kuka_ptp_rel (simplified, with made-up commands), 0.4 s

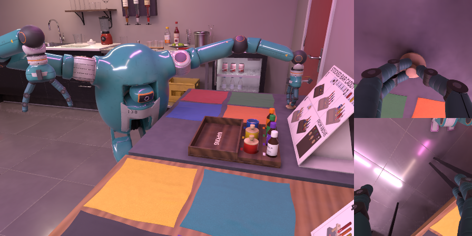R joints 127 119 -74 128 118 -102 -50, 328 -380 192, 0 0 -100, 0 100 0, 126, tips 0 -75 146, 12 74 147, -12 74 147. L joints 74 110 -80 52 -55 76 -70, 344 761 34, 0 0 -100, 88 -47 0, 7, tips 0 13 144, 12 -10 146, -12 -14 146. Torso joints 377. Base. Camera 1298 -259 485, -86 33 -38, 37 93 -2

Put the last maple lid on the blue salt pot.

L: PTP_REL {A1 2.07, A2 1.70, A3 3.22, A4 0.19, A5 -3.34, A6 4.39, A7 1.15}
L: GRIP(0.0)
